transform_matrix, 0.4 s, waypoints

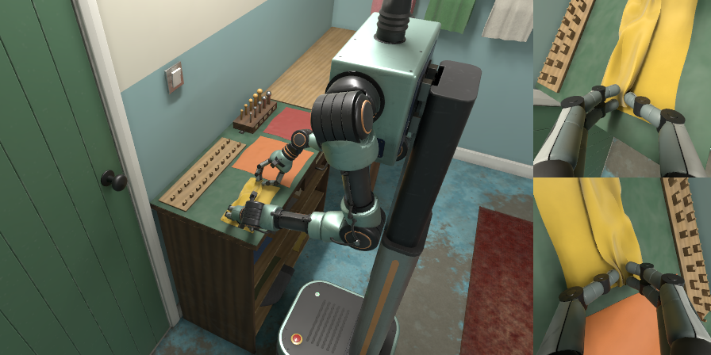R 425 -117 830, 52 33 -78, 85 -20 48, 9, tips 0 -13 144, 12 13 146, -12 13 146. L 412 91 830, 53 -45 -72, -85 -28 -45, 6, tips 0 12 144, 12 -11 145, -12 -12 145. Base. Camera -90 890 1828, 33 -68 -66, -89 -45 1
right matrix: -0.005 0.852 0.524 0.425 0.922 -0.199 0.332 -0.117 0.388 0.485 -0.784 0.830; gripper: 0.009; thumb: 0.000 -0.013 0.144; index: 0.012 0.013 0.146; middle: -0.012 0.013 0.146
left matrix: -0.001 -0.848 0.530 0.412 -0.850 -0.279 -0.448 0.091 0.528 -0.451 -0.720 0.830; gripper: 0.006; thumb: 0.000 0.012 0.144; index: 0.012 -0.011 0.145; middle: -0.012 -0.012 0.145
base: 0.000 0.000 0.000

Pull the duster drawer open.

right matrix: 0.003 0.913 0.407 0.428 0.926 -0.156 0.343 -0.117 0.377 0.376 -0.847 0.856; gripper: 0.025; thumb: 0.000 -0.021 0.146; index: 0.012 0.021 0.147; middle: -0.012 0.020 0.147
left matrix: 0.003 -0.914 0.405 0.416 -0.861 -0.208 -0.463 0.091 0.508 -0.348 -0.788 0.856; gripper: 0.025; thumb: 0.000 0.022 0.145; index: 0.012 -0.021 0.147; middle: -0.012 -0.020 0.147
